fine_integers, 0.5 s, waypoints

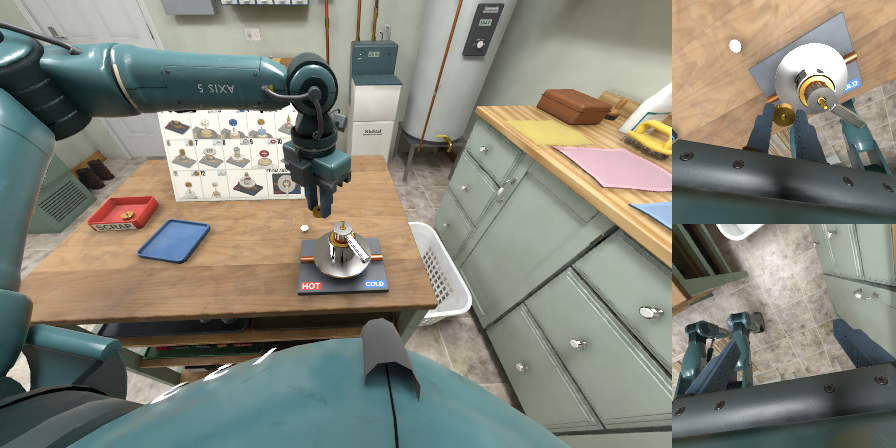R 311 -439 256, 0 0 -100, 0 -100 0, 110. L 430 101 176, 0 0 -100, -51 -86 0, 24. Base. Head 10 46. Camera 109 14 470, 69 12 -72, 17 -99 0
31104,-43850,25555,31411,-1,4,11000,43041,10136,17639,-30316,8224,80,2421,0,0,0,1691,7981

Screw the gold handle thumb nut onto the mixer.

31102,-43827,25571,31417,-1,6,11000,42125,5557,18793,-31285,2596,94,0,14,-9,-2,1687,7981
